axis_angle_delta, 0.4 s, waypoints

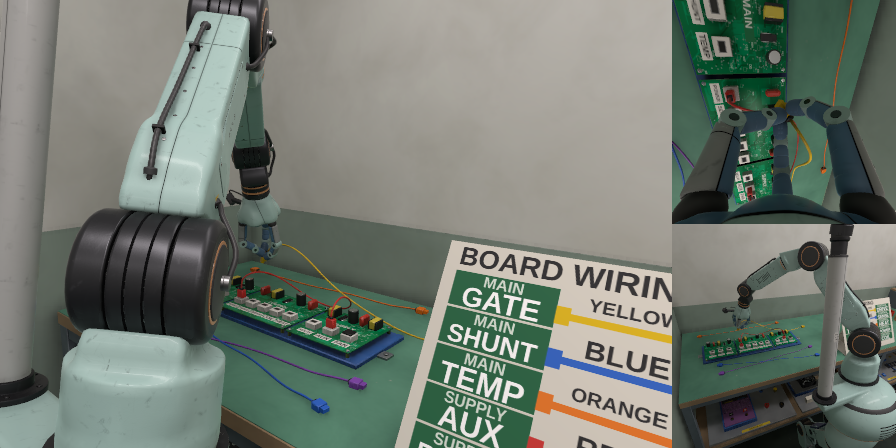R 469 398 126, 28 16 -95, 86 -49 17, 6, tips 0 -5 140, 14 3 144, -14 3 144. Base. Camera -265 -402 401, 77 61 -19, 63 -78 1

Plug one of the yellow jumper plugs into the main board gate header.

position: -4.3 10.1 -0.1; rotation: -0.57 -0.55 0.61 22.7; gripper: 0.5; thumb: 0.0 0.0 0.1; index: -2.7 -0.4 -1.6; middle: 2.7 -0.4 -1.7
